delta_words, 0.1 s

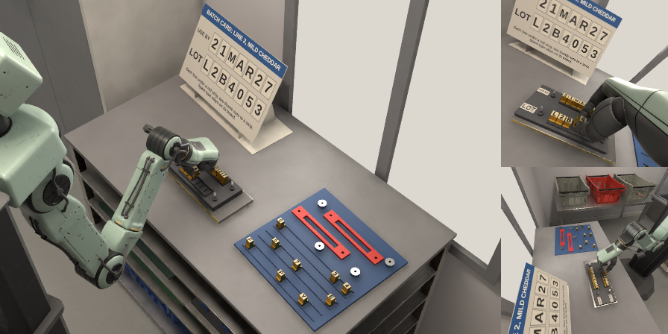R -160 1370 1267, -12 98 14, 81 1 59, 2, tips 19 41 148, 22 68 150, 8 54 76, -13 51 68. Camera 2249, 0 73 68, 100 0 0

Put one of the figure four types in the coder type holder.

R down 6 tipaway 0 close 2t501511497i502489496m500500500r500499501
